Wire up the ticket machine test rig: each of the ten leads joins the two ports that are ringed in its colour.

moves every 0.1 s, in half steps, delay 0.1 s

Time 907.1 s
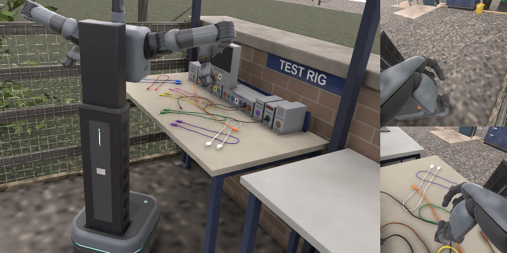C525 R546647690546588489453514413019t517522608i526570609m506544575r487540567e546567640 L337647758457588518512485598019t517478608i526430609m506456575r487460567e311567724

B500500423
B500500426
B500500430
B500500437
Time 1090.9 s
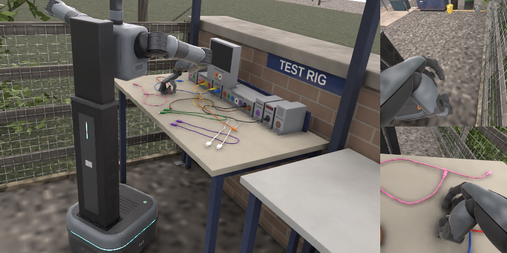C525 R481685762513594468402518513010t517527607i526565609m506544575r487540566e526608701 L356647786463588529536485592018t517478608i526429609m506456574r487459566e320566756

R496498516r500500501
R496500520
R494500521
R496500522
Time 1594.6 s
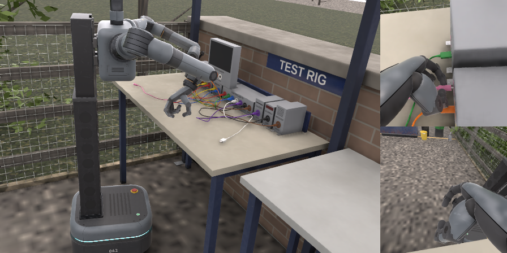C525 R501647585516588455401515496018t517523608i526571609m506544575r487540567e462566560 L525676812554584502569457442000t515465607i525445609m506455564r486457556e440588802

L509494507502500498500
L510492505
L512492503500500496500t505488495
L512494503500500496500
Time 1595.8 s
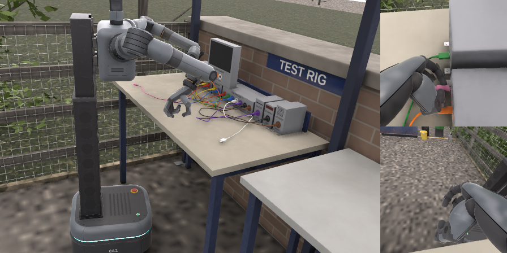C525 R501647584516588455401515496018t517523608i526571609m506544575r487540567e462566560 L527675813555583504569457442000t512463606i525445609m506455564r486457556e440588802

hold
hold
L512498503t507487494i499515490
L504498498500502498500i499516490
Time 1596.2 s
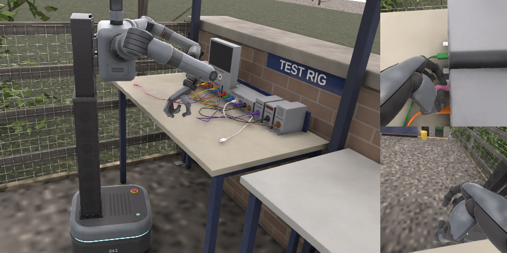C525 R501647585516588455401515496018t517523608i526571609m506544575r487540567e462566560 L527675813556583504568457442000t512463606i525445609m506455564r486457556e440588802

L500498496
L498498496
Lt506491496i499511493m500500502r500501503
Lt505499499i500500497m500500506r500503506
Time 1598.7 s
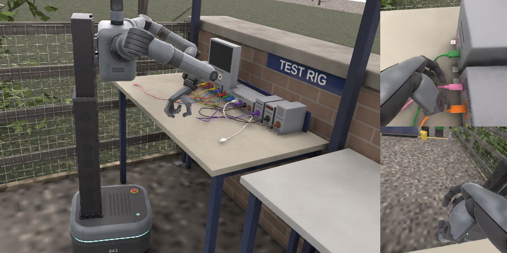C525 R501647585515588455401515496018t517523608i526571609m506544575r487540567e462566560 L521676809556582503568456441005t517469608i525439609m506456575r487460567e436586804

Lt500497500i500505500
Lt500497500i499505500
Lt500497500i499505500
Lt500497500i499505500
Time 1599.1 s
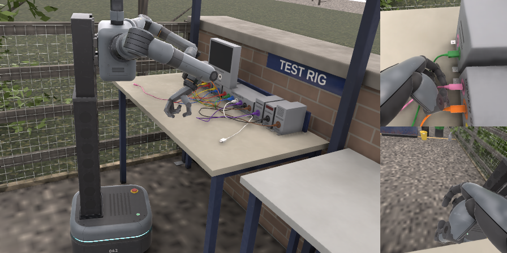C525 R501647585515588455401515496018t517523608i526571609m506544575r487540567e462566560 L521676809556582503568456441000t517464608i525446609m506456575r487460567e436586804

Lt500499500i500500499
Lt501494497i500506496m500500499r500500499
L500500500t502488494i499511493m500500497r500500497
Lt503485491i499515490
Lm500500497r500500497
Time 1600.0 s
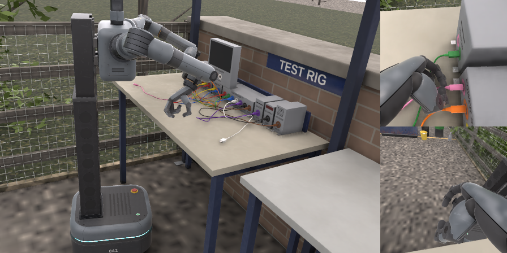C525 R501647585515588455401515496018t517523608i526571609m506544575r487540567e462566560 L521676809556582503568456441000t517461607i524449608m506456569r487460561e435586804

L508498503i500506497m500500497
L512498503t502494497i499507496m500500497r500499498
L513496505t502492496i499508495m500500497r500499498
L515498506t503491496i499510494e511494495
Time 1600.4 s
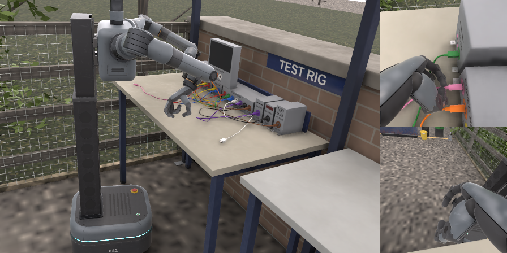C525 R501647585516588455401515496018t517523608i526571609m506544575r487540567e462566560 L522676809556583504568456441000t515461606i524449608m506456565r487459558e436586803

L517500506t504489495i499511493m500499498r500499499
L519500506t504488494i499512492
L521498506t505487494i499514491r500499499
L525498507t505488494
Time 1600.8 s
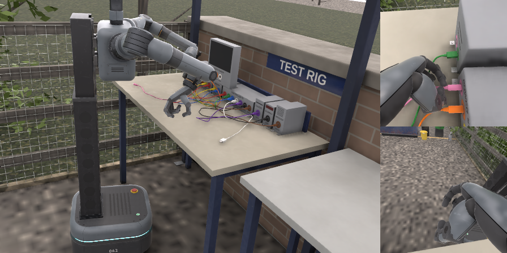C525 R501647585516588455401515496018t517523608i526571609m506544575r487540567e462566560 L522676810556583504568457441000t514459605i524449608m506455563r486458557e437586803

R504500500 L530498505
L531498507
R506502503 L535498508
hold
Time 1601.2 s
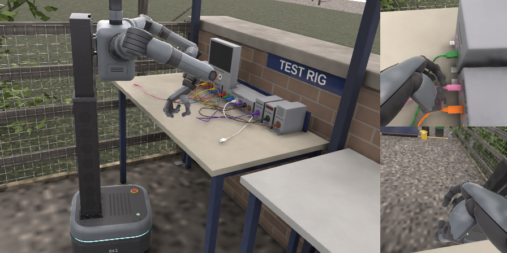C525 R500647584516588455401516495018t517523608i526571609m506544575r487540567e462566560 L522676810556583504569457442000t513458605i524448608m506455563r486457556e438587803

hold
hold
L526498503
L516498498
L509498493
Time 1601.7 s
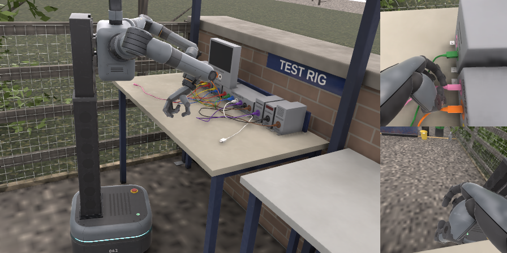C525 R500647584516588455401515496018t517523608i526571609m506544575r487540567e462566560 L522676810556583504569457442000t514458605i524448608m506455563r486457556e438586803

L503500490t506490495i499514491
R504502500 L503500492t505495497i499508494m500501503r500501503
L505498494t503504501i500498499m500502507r500501505
Lt503511503i501490501m500500507r500503507
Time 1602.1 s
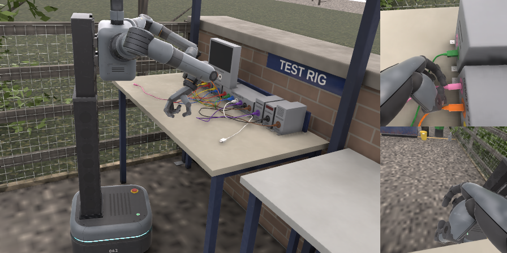C525 R501647585515588455401515496018t517523608i526571609m506544575r487540567e462566560 L522676809556582504568456441000t515459605i524448608m506456565r487458558e437586803

R502500500 L502498498500500500500t502511503i501490501m500500506r500502507
Lt502509502i501491501m500500506r500500506
Lt500503500i500496500m500500504r500499503
Li500499500
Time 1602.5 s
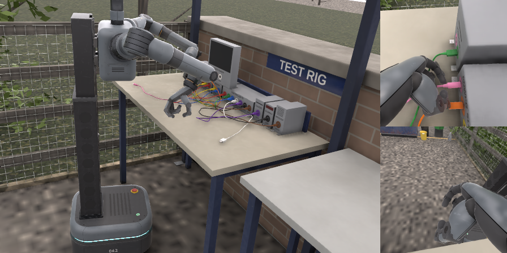C525 R501647585515588455401515496018t517523608i526571609m506544575r487540567e462566560 L523676808557582504568456441008t518470608i525437609m506456574r487460566e437586803

Li500501500
hold
Li500501500
hold
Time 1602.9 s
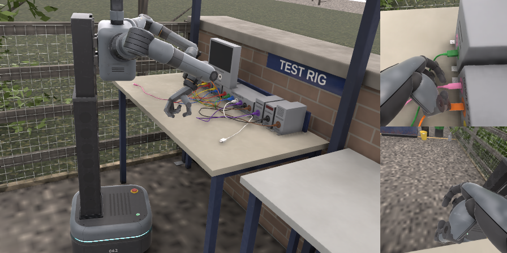C525 R501647585515588455401515496018t517523608i526571609m506544575r487540567e462566560 L522676809557582504568456441008t517470608i525437609m506456575r487459566e437586803

R498500498 L502498498
L498484496
L489468495500496500500t500503500i500497500
L473458493502482502500t500504500i500496500
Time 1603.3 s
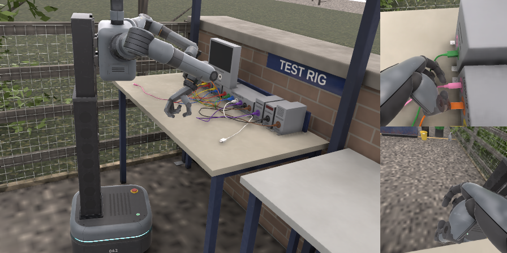C525 R501647585515588455401515496018t517523608i526571609m506544575r487540567e462566560 L522673808557582504568456441007t517470608i525437609m506456575r487459566e436585803

L457456487504466502500
L443460484506456505500i500498500
L432470482505452507500
L424478482503450506500
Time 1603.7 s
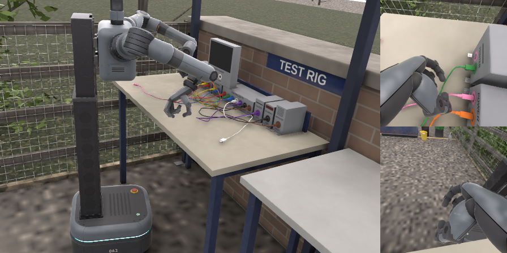C525 R501647585515588455401515496018t517523608i526571609m506544575r487540567e462566560 L509664806550584524584460464013t517474608i526433609m506456575r487459566e432580804

L420482481503450506500
L419488483501450508500
L419492485501450508500
L417494483501450510500
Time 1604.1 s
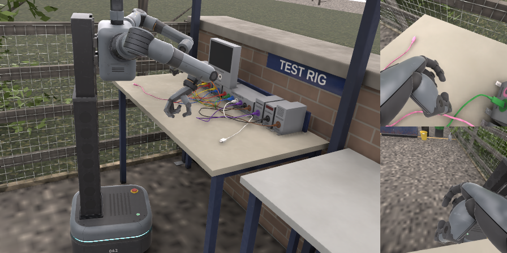C525 R501647585515588455401515496018t517523608i526571609m506544575r487540567e462566560 L491661802533585541594465497013t517474608i526433609m506456575r487459566e426578805

L417496485501450510500
L419500487499450508500
L417502485499450508500
L419504487499450508500
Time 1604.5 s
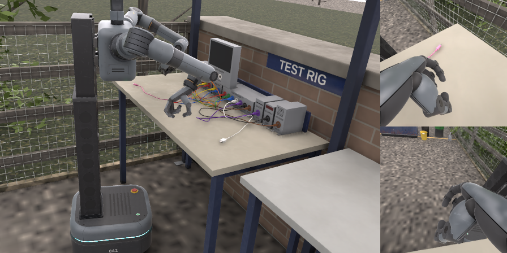C525 R501647585515588455401515496018t517523608i526571609m506544575r487540567e462566560 L472660799511586550590471532013t517474608i526433609m506456575r487459566e419576805

L419506487497450510500
L421510487495450510500
L423512490495450508500
L427516490495450506500
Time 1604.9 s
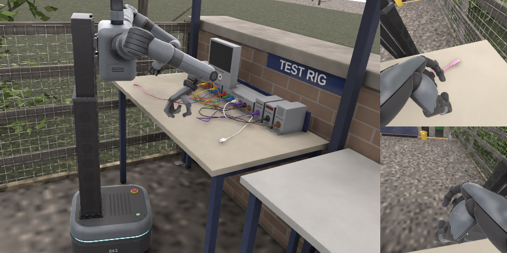C525 R501647585515588455401515496018t517523608i526571609m506544575r487540567e462566560 L454662796487587547573477564013t517474608i526433609m506456575r487459566e410573804

L429520490495450506500
L432526493495450506500
L438532495493452505500
L452542497493458505500
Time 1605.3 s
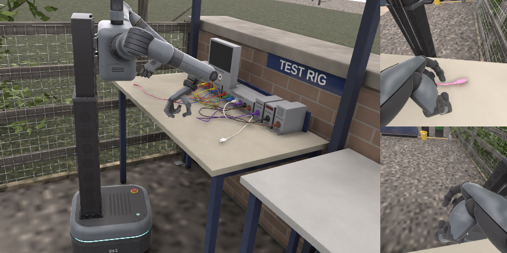C525 R501647585515588455401515496018t517523608i526571609m506544575r487540567e462566560 L438668794467588535545482588013t517474608i526433609m506456575r487459566e403569803

L468546499496468504500
L484542498498482502500
L494534499
L498520498
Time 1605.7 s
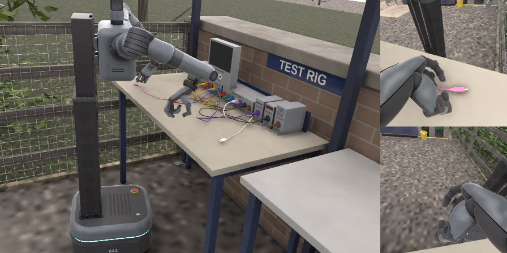C525 R501647585515588455401515496018t517523608i526571609m506544575r487540567e462566560 L434677793460588527531485594013t517474608i526433609m506456575r487459566e404572803

hold
hold
hold
hold
L496500504
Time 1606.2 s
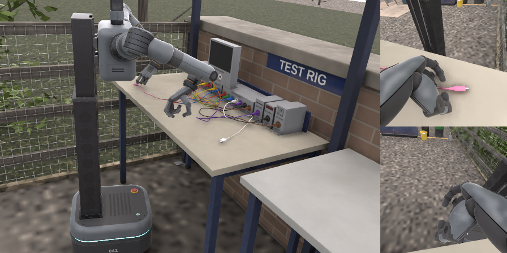C525 R501647585515588455401515496018t517523608i526571609m506544575r487540567e462566560 L433678793460588527531485594013t517474608i526433609m506456575r487459566e404572804

L491502505
L490502503
L492502503
L492504501
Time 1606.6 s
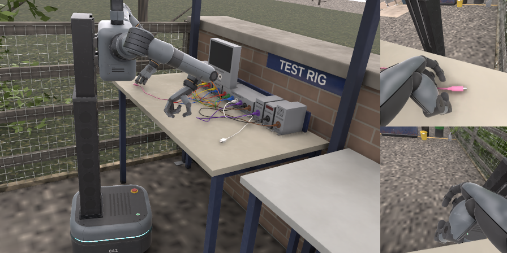C525 R501647585515588455401515496018t517523608i526571609m506544575r487540567e462566560 L432678794460588527531485594013t517474608i526433609m506456575r487459566e403572803

L490504501498502498500
L490504501
L490502501
L490504501
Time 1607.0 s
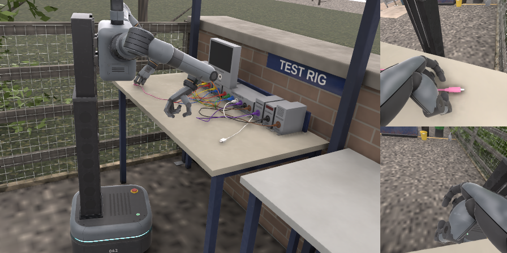C525 R501647585515588455401515496018t517523608i526571609m506544575r487540567e462566560 L430679794462588527532485594013t517474608i526433609m506456575r487459566e402571803

L490506501
L492506501500502500500
L494504503
L493506505
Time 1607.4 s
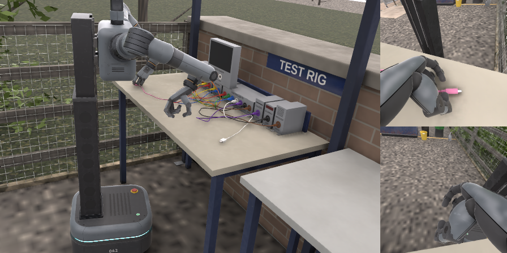C525 R501647585515588455401515496018t517523608i526571609m506544575r487540567e462566560 L428680794462588527532485594013t517474608i526433609m506456575r487459566e402571803

L493508505
L494508503
L496508504
L498508502
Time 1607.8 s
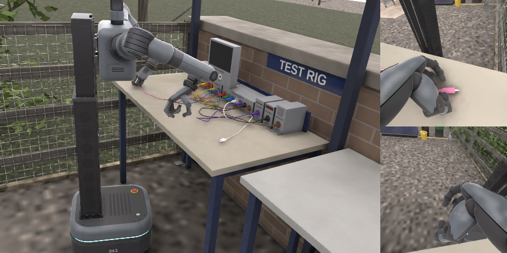C525 R501647585515588455401515496018t517523608i526571609m506544575r487540567e462566560 L427682795462588527532485593013t517474608i526433609m506456575r487459566e402571803

L498508502498502500500
L498510502
L500510500500500500500
L500508500
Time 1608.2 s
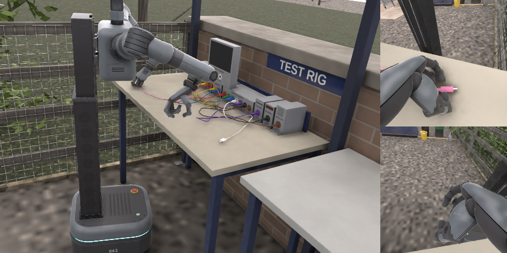C525 R501647585515588455401515496018t517523608i526571609m506544575r487540567e462566560 L426684796462589527533486593013t517474608i526433609m506456575r487459566e403572803

L500506500
L500508500
L500500500
Lr500500501
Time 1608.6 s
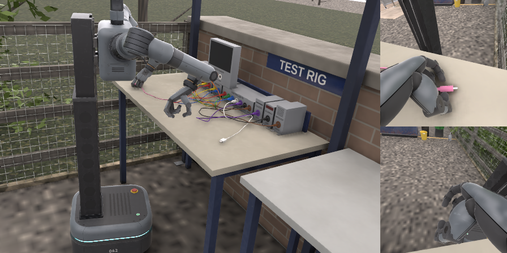C525 R501647584515588455401515496018t517523608i526571609m506544575r487540567e462566560 L426685795462589527533486593013t517474608i526434608m506456575r487459566e403573804

hold
hold
hold
hold
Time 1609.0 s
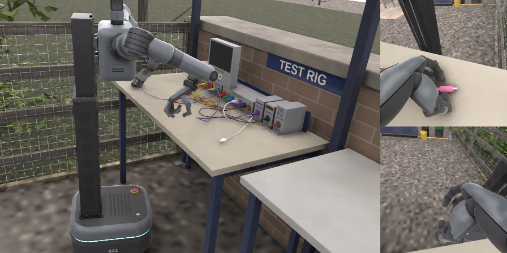C525 R501647585515588455401515496018t517523608i526571609m506544575r487540567e462566560 L426684795462589527533486593013t517474608i526433609m506456575r487460567e403573804

Lt500497500i500503500
L500502500t500495500i499505500
L500504500
L500506502i499505500
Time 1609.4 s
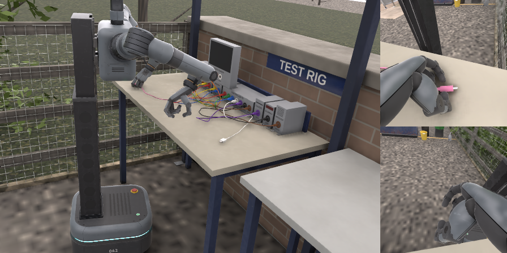C525 R501647585515588455401515496018t517523608i526571609m506544575r487540567e462566560 L426685795462589527533486593008t517471608i525437609m506456575r487460567e403573804

L500506502i499504501
Lt500499500i500504501
L500506502t500498500i500504501
Lt500497500i500505500
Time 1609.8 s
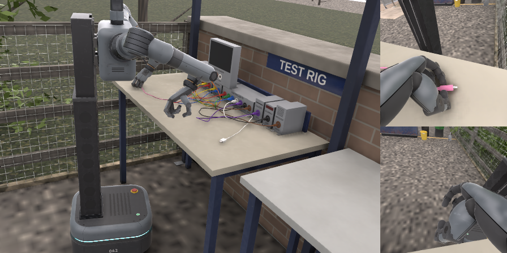C525 R501647584515588455401515496018t517523608i526571609m506544575r487540567e462566560 L426685795462589527533486593004t517469608i525442609m506456575r487460567e403573804

Lt500496500i500505500
Lt500499499i500501499
L500498500t501495498i500504497m500500498r500500498
L500488500t501491497i500507496m500500497r500500497
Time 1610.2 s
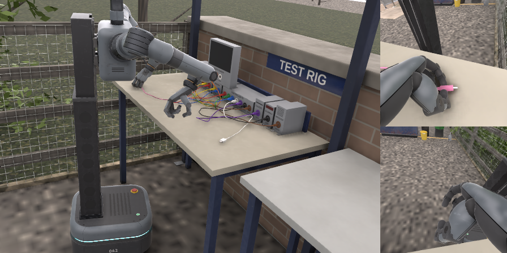C525 R501647584515588455401515496018t517523608i526571609m506544575r487540567e462566560 L426685795462589527533486593001t517468608i525445609m506456575r487460567e403573804

L500480502t501492497m500500497
L500476500t501495498i500504498m500500497r500500497
L500476498t501496499i500504499m500500497r500500497
L498476500m500500497r500500497
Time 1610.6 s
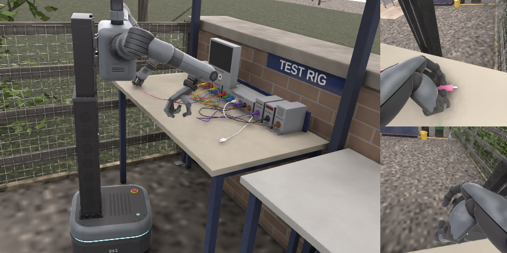C525 R501647585515588455401515496018t517523608i526571609m506544575r487540567e462566560 L426680795462589527533486593000t517467607i525445608m506456571r487459563e401570802

L498482500m500500497r500500497
L500490500m500500497r500500497
hold
L500498500
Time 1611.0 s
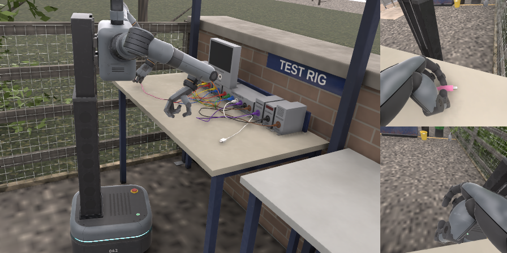C525 R501647585515588455401515496018t517523608i526571609m506544575r487540567e462566560 L426677795462589527533486593000t517467608i525445609m506456567r487459559e400568802

Lm500500498r500498499
hold
L500498500t501495498i500505497
L502484500
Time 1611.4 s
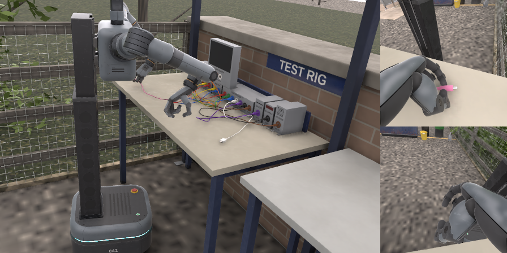C525 R501647585515588455401515496018t517523608i526571609m506544575r487540567e462566560 L426677795462589527533486593000t517467608i525445609m506456565r487458558e400568802

L506468503500504500500t501493497i499506496m500499499r500500499
L517456508502520498500
L529450513504536496500
L542456521507544495500t502493497i499507497
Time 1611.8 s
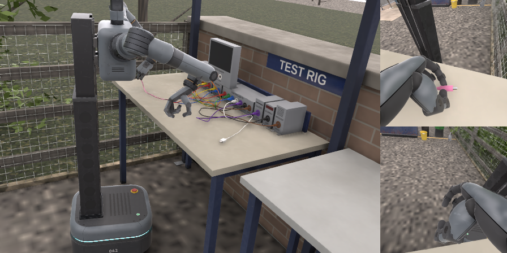C525 R501647585515588455401515496018t517523608i526571609m506544575r487540567e462566560 L429669797466589532542484589000t516467608i525446609m506455564r486458557e398565800

L554468524505550494500
L559478529505552494500i499506497m500500499
L561482531505550494500
L563486531505550494500
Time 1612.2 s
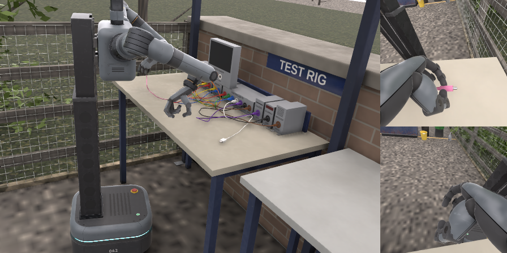C525 R501647585515588455401515496018t517523608i526571609m506544575r487540567e462566560 L441663803485588544571479567000t516467608i525446609m506455563r486458557e401566801

L565490533503550492500
L565492533501550492500
L565494533501548492500
L567498535501548492500t502492497i499507496
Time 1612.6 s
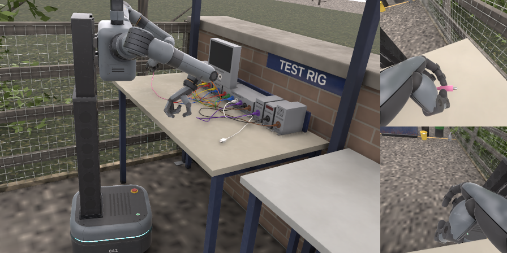C525 R501647585515588455401515496018t517523608i526571609m506544575r487540567e462566560 L456660811508588547590474535000t516467608i525446609m506455563r486458557e405569803

L568500538501550492500
L567502535501550492500t502491496
L567506535499548492500t502490496i499509495
L566508537497548492500t503489495i499510494
